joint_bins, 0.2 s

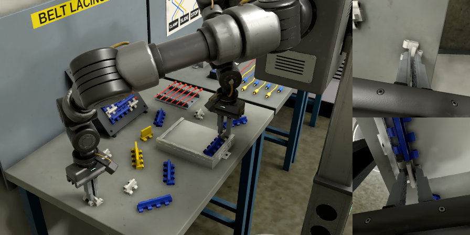R joints 75 -17 -120 108 -70 -21 -55, 261 39 57, 0 0 -100, 100 0 0, 18. L joints 79 55 -122 86 -48 -3 110, 457 482 27, 0 0 -100, 18 98 0, 5. Torso joints 905. Base. Camera -181 1057 815, 44 -71 -54, -85 -53 0

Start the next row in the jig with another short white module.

128 128 128 128 128 128 128 41 128 128 128 128 128 128 128 0 128 128 128 128
